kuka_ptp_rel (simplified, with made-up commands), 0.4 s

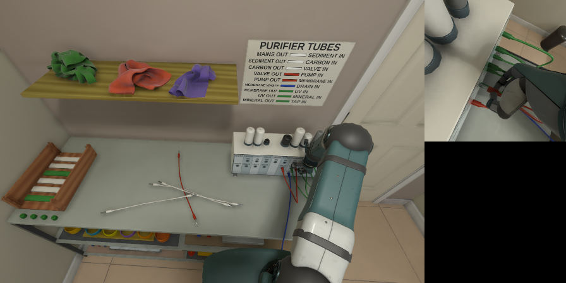R joints 27 64 84 20 80, 607 -242 931, 33 50 -80, -13 -82 -56, 0, tips 19 36 106, 18 57 108, 6 45 63. Torso joints 844. Base. Head 2 48. Camera 18 176 1794, 67 2 -74, 4 -100 0

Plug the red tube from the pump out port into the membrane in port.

PTP_REL {A1 -0.51, A2 2.81, A3 -6.47, A4 6.40, A5 7.18}
GRIP(0.0)
